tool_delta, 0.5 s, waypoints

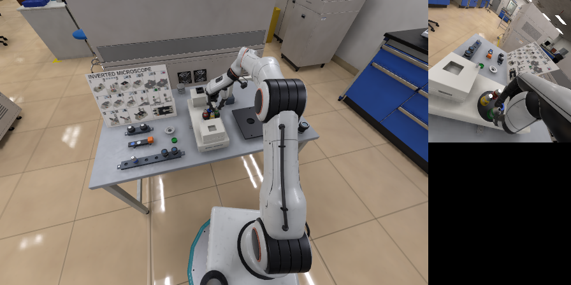R 11 596 688, 0 100 0, -100 0 1, 7, tips 14 46 177, 26 84 179, 10 64 99, -14 59 88, -31 57 79. Base. Camera 1435, 0 80 60, 100 0 0

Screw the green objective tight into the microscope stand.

R500500500500500500507t506495500i496505499m500500500r500500499l500500500 B500500500
